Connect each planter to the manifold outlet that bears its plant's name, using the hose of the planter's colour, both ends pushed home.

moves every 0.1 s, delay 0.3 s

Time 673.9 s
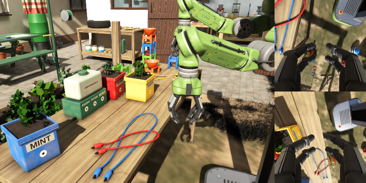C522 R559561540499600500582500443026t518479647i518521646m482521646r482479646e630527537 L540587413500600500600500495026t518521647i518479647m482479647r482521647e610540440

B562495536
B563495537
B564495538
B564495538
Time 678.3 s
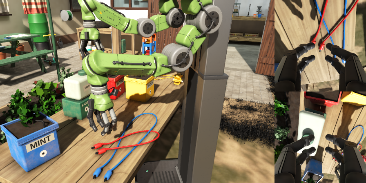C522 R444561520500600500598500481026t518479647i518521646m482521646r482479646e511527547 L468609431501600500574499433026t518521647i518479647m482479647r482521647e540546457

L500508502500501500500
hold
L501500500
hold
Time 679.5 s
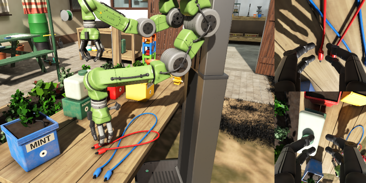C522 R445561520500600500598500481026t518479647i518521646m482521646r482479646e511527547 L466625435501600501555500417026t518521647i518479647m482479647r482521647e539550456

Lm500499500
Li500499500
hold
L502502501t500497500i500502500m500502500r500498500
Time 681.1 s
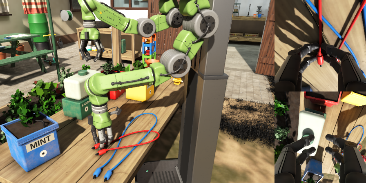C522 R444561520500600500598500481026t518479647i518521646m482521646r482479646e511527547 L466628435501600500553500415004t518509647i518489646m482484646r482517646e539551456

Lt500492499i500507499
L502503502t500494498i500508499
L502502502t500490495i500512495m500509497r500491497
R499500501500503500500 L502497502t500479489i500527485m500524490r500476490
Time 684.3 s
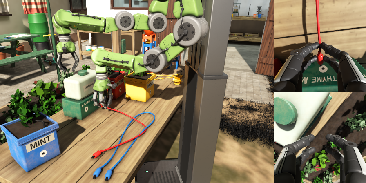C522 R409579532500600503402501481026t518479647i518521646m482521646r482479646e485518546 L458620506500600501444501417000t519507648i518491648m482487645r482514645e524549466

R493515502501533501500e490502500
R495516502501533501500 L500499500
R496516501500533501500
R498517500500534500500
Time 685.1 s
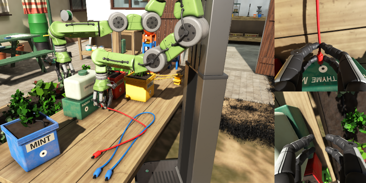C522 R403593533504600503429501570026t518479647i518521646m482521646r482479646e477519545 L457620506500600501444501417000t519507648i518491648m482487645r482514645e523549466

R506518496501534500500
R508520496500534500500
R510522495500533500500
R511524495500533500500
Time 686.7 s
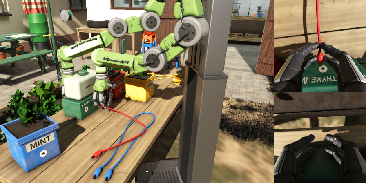C522 R411622529505600498545500589026t518479647i518521646m482521646r482479646e476526544 L457620506500600501444501417000t519507648i518490648m482487645r482514645e523549466

hold
hold
hold
hold
hold
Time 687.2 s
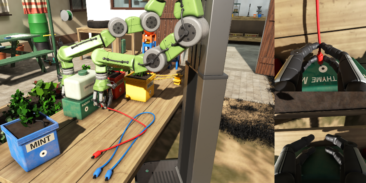C522 R411622529505600498545500589026t518479647i518521646m482521646r482479646e476526544 L457620506500600501444501417000t519507648i518490648m482487645r482514645e523549466

hold
hold
hold
hold
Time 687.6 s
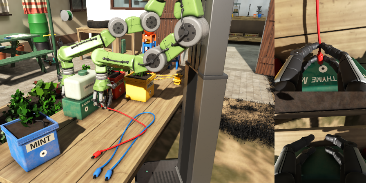C522 R411622529505600498545500590026t518479647i518521646m482521646r482479646e476526544 L457620506500600501444501417000t519506648i518490648m482487645r482514645e523549466

hold
hold
hold
hold
hold
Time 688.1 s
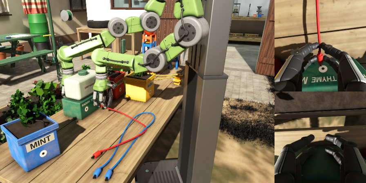C522 R411622529505600498545500590026t518479647i518521646m482521646r482479646e476526544 L457620506500600501444501417000t519506648i518490648m482487645r482514645e523549466

hold
Re501503500 L500498499500496500500
L499497499499493500500
R502499500e503507500 L498497500499494500500e497499502
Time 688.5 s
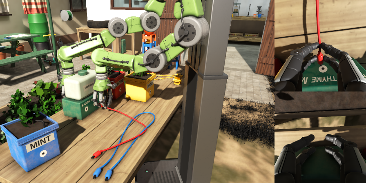C522 R411622529505600498545500590026t518479647i518521646m482521646r482479646e476526544 L457620506500600501444501417000t519506648i518490648m482487645r482514645e523549466

R502498499e504507500 L497498501e497497502
R504500499e504508500 L497500501e497497501
R503499498e501503500 L497499502e496499502
R504500498 L497499502
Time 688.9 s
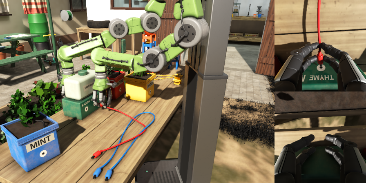C522 R411622529505600498545500590026t518479647i518521646m482521646r482479646e477527544 L456619506500600500450500413000t519506648i518490648m482487645r482514645e523549466

R503499498 L496499502
L495499503500500501500
R501499500 L494499503
Rm500501500 L494499503
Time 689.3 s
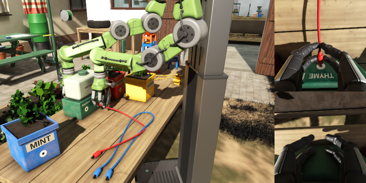C522 R412622528505600498545500589026t518479647i518521646m482521646r482479646e479529544 L455619506500600500450500413000t519506648i518490648m482487645r482514645e521548467

Rr500499500
hold
hold
R502500500 L495498503t500460469i500552453m500547463r500453463e495492502
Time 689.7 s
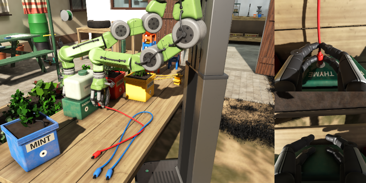C522 R412622528505600498545500590026t518479647i518521646m482521646r482479646e479529544 L454619507500600500450500413000t519506648i518490648m482486645r482513645e520548468

R503500499 L493498504t500455459i500556437m500553449r500447449e493492504
R505501498e505505500 L491497505501500501500t500454458i500557436m500554448r500446448e494494504
R506502497m500501501e505507500 L489496506i500557435e492499504
R508503497 L487495506i500557436m500553449
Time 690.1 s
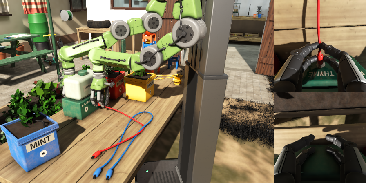C522 R412622528505600498545500590026t518479647i518521646m482521646r482478646e479529544 L454619507500600500451500413000t519506647i518490648m482487645r482513645e520547468

R510504496 L485494507
R512505495 L486494508
R514506494r500499501 L484493508m500553450
L484493508
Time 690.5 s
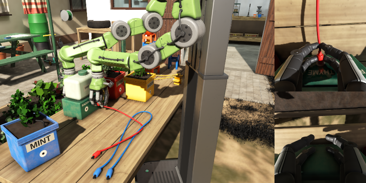C522 R412622528504600498544500590026t518479647i518521646m482522647r482479646e480530544 L452620508501600500451501413000t519506647i518491648m482487644r482513645e518546469

R514506494500500499500
hold
Rm500499500
hold
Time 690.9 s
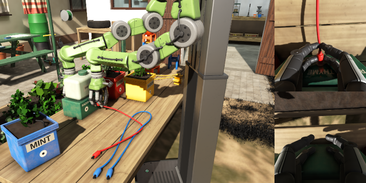C522 R412622528504600497544501590026t518479647i518521646m482522647r482479647e480530544 L452620508502600500451501413000t519506647i518491648m482488644r482514645e517546470

hold
R511505496r500498500 L489495506
R508503497m500499499e505505499 L494496504t500455460i500556437m500552451r500447449
R504501498e503507499 L498498502t500465474i500548458m500544468r500455467e498500501
R501499499m500499499e501505499 L501499500t500491492i500519487m500518492r500481491e503499498
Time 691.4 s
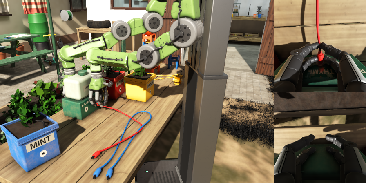C522 R412622528504600497544501590026t518479647i518521646m482522647r482479647e480530544 L452620508502600500451501413000t519506647i518491648m482488644r482514645e517546470

R500498500 L502499500t500513499i500491498m500494502r500505501e502500499
R498498501 L502500500t500516500i500486499m500490502r500508501
R497499502m500499500r500498500 L502500499t499516501i500483501m500489502r500508501
R497499502r500499500 Lt499507501i500490501m500493501r500507501
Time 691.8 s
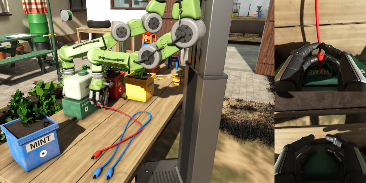C522 R412622528505600497544500590026t518479647i518521646m482522646r482479647e480531544 L452619508500600500451500413000t519507647i518491647m482487644r482514645e519546469

R498499501m500500501r500501500 Lt500500501i500498501m500498501r500502501
Lt500498500m500501500
Lr500498500
hold
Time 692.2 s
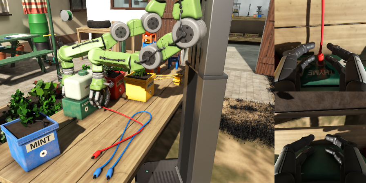C522 R411621529505600498544500590026t518479647i518521646m482521646r482477647e479531544 L453620507499600501451500413029t518524646i518478646m482477646r482522646e519546468

hold
hold
L501500499
hold
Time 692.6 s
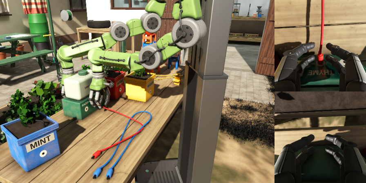C522 R411621529505600498544500590026t518479647i518521646m482521647r482478647e479531544 L453620507499600501451500413027t518522646i518479647m482478646r482522647e519546468

hold
R501499500
hold
hold
R501492500e502501500 L502494498500501500500t500506500i500494500m500494500r500506500
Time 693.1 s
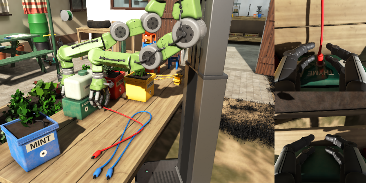C522 R411621529505600498544500590026t518479647i518521646m482521647r482478647e479531544 L453620507499600501451500413027t518522646i518479647m482478646r482522647e519547468

R501484500e504500501 L504489495500502501500t500511500i500488500m500489500r500511500
R501476499500499501500 L508484487500506501500t500516500i500484500m500484500r500516500
R502470499500498501500 L513482479501509501500t500516500i500483500m500484500r500517500
R502467499501497500500 L516481470501513502500m500488500
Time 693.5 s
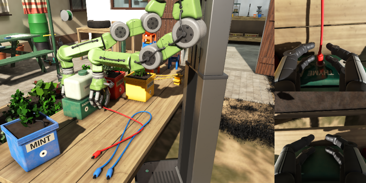C522 R411621529505600498544500590026t518479647i518521646m482521647r482478647e479531544 L453619507499600501450500413029t518523646i518478647m482477646r482522647e520546468

R501464499501497500500 L519481463501516502500
R501462500500497500500 L522483454502519502500
R501460500500496500500 L523484448502521502500m500499500
R501459501500496500500 L523487444502522502500
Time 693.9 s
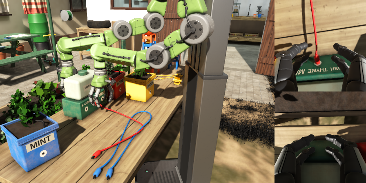C522 R411609529504600498542500591026t518479647i518521646m482521647r482478647e482529545 L457612499497600502440500420066t518541646i518459647m482460647r482540647e528544463

R500460501501496500500 L521489444502521502500e534496495
R500469501501497500500 L517492449501518501500e525503502
R500478500500498500500 L514494457501515501500
R501489500 L509496469500511500500
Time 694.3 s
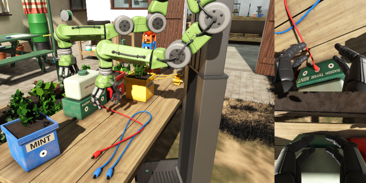C522 R411593529503600498537500593026t518479647i518521646m482521647r482478647e484523545 L466605479495600507420500440069t518543646i518457647m482457647r482543647e544541455

L506498481500507500500
L503499491
Le501511501
hold
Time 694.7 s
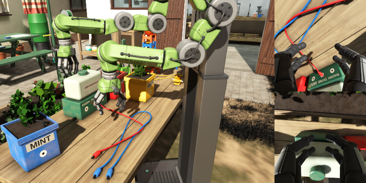C522 R410583529503600499534500594026t518479647i518521646m482521647r482478647e484519545 L472602461495599511409500459069t518543646i518457647m482457647r482543647e552541457

L501500500
hold
B500499499
B498493495
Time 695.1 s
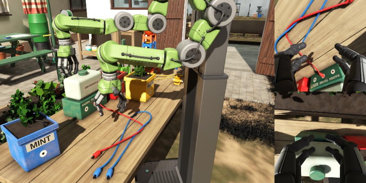C522 R410583529503600499534500594026t518479647i518521646m482521647r482478647e484519545 L473602459495599511408500462069t518543646i518457647m482457647r482543647e553542457

B495482486
B491468475
B488456465
B485446459
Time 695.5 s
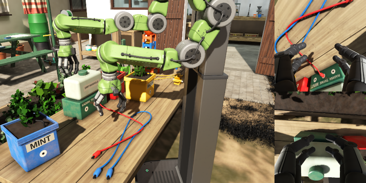C522 R411583531503600499535500594026t518479647i518521646m482521647r482478647e485519546 L472603461496599511407500463069t518543646i518457647m482457647r482543647e553542458

B483441455
B483440453
B484443455
B485449460
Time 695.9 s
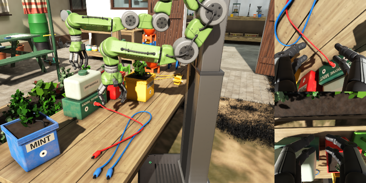C522 R418584565503600499545500590026t518479647i518521646m482521647r482478647e492519570 L472602489497599511404500472069t518543646i518457647m482457647r482543647e552542475

B487458466
B491469475
R500499497 B496482486
hold
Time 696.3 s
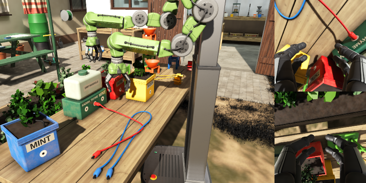C522 R432584606502600498555500583026t518479647i518521646m482521647r482478647e506519601 L476602524498599511401500484069t518543646i518457647m482457647r482543647e553542500

hold
hold
hold
hold
